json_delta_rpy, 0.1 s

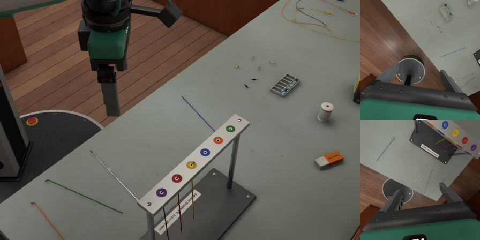R 434 -497 260, 0 0 -100, 0 -100 0, 104. L 571 -89 287, 0 0 -100, 0 -100 0, 110. Camera 540 -1020 718, 0 70 -72, 100 1 1

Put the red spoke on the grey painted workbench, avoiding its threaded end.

{"right": {"position": {"x": 7.5, "y": -10.4, "z": -0.1}, "rotation": {"roll": 0.0, "pitch": 0.0, "yaw": 3.0}, "grip": 0.58}, "left": {"position": {"x": -0.1, "y": 0.5, "z": 0.1}}}
